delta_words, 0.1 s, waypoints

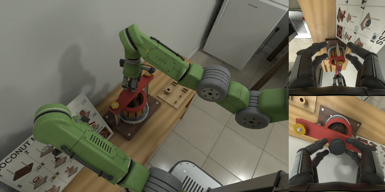R -18 648 477, 0 100 1, -28 0 -96, 46, tips 18 -31 146, 18 31 147, -18 31 146, -18 -31 147. L -170 634 234, 8 96 27, -79 -11 60, 50, tips 19 33 146, 18 -33 146, -18 -34 146, -18 33 146. Base. Camera 928, 4 84 54, 100 -5 0

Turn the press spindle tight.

R near 1 ccw 40 open 1t500499500i500501500m500501500r500500500 L right 1 tipaway 0 open 1t500500500i500500500m500500500r500500500 B500500500
